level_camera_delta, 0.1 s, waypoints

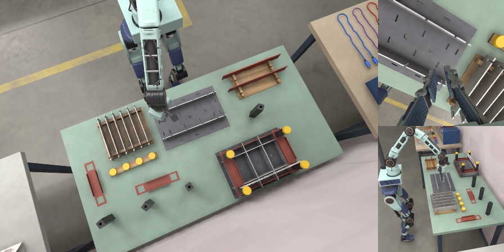R -102 1073 287, 1 100 -1, -42 0 -91, 18. Base. Camera 2031, 2 98 22, 100 -2 0

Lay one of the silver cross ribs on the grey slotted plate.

R400503520501562500500 B500500500
